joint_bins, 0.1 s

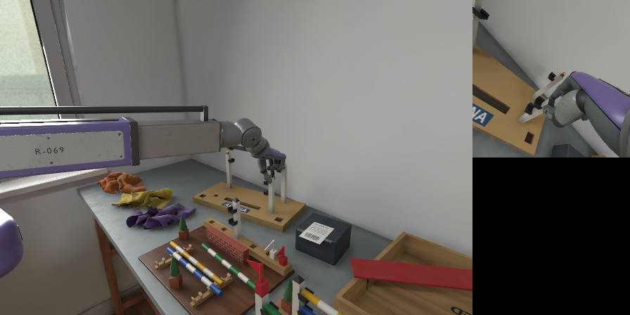R joints 23 84 182 18 -43 -31, 793 -259 156, 13 -6 -99, 99 -3 13, 0, tips 15 38 121, 16 63 122, 7 32 70, -8 29 64, -17 31 56. Torso joints 706. Base. Camera 26 -688 512, 76 57 -30, 59 -81 -4

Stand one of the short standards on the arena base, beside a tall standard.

128 127 128 128 129 127 0 128 128 128 128 128 128 128 128 128 128 128 128 128 128 128 128 128 128 128
